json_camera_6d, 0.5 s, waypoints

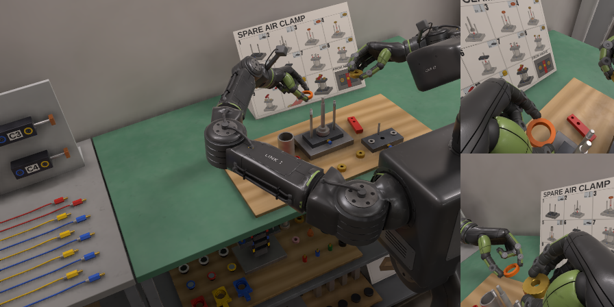R 362 -232 1306, -70 71 7, -57 -61 55, 26, tips 15 26 124, 21 62 124, 4 72 126, -12 63 121, -27 65 110. L 219 -178 1349, 75 58 32, -18 64 -75, 21, tips 15 -22 125, 15 -72 125, 6 -44 71, -10 -41 64, -22 -40 58. Base. Camera 910, -12 -77 -63
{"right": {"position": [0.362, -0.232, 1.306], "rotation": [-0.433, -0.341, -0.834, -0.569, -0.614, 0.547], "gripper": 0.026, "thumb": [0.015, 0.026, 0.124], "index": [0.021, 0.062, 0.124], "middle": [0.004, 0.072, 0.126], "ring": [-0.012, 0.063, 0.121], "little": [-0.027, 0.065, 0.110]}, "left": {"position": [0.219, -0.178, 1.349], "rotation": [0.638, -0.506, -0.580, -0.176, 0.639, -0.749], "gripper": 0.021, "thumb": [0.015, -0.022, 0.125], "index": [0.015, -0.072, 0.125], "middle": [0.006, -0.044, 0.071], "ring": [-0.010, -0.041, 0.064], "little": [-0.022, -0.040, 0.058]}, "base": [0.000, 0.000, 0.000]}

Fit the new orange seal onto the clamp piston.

{"right": {"position": [0.362, -0.232, 1.306], "rotation": [-0.433, -0.341, -0.834, -0.569, -0.615, 0.547], "gripper": 0.011, "thumb": [0.015, 0.036, 0.122], "index": [0.021, 0.063, 0.124], "middle": [0.005, 0.063, 0.123], "ring": [-0.013, 0.063, 0.120], "little": [-0.027, 0.067, 0.110]}, "left": {"position": [0.260, -0.163, 1.308], "rotation": [0.594, -0.614, -0.520, -0.025, 0.631, -0.775], "gripper": 0.005, "thumb": [0.015, -0.026, 0.124], "index": [0.016, -0.068, 0.125], "middle": [0.006, -0.044, 0.071], "ring": [-0.010, -0.041, 0.064], "little": [-0.021, -0.040, 0.058]}, "base": [0.000, 0.000, 0.000]}
